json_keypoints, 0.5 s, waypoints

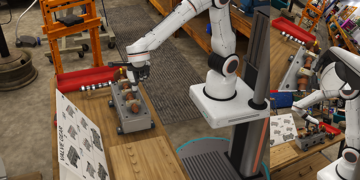R 511 -2 153, 1 0 -100, -20 -98 0, 2, tips 25 50 154, 25 84 156, 9 62 105, -14 57 94, -30 55 85. Base. Camera 758 1172 958, -17 -81 -56, -97 24 -5
{"arm": {"points": [510.2, -1.9, 273.0, 513.7, 9.2, 153.1, 509.3, -12.4, 153.0], "thumb": [24.6, 49.6, 154.5], "index": [25.5, 84.0, 156.4], "middle": [9.2, 61.9, 105.0], "ring": [-14.2, 56.7, 93.8], "little": [-30.5, 55.3, 84.8]}, "base": [0.0, 0.0, 0.000]}

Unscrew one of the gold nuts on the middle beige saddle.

{"arm": {"points": [513.8, -0.1, 272.2, 524.3, 4.3, 152.2, 503.4, -2.7, 152.2], "thumb": [24.7, 49.0, 154.2], "index": [26.0, 83.8, 156.2], "middle": [9.1, 62.1, 105.2], "ring": [-14.3, 56.7, 93.8], "little": [-29.4, 55.1, 84.4]}}
